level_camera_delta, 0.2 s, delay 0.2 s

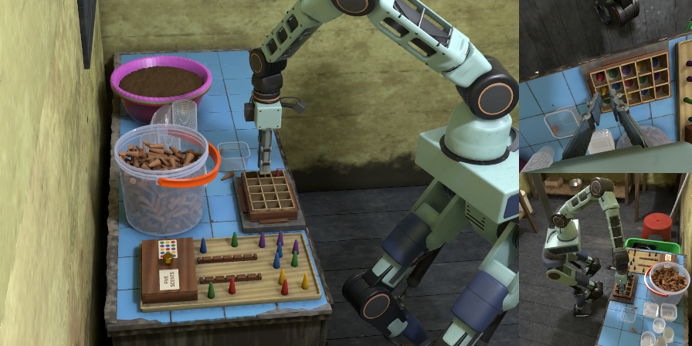R 40 1024 1627, 0 100 0, 14 0 -99, 20. Base. Camera 1109, 2 54 84, 100 -3 0

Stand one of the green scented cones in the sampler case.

R477497420500500500500 B500500500
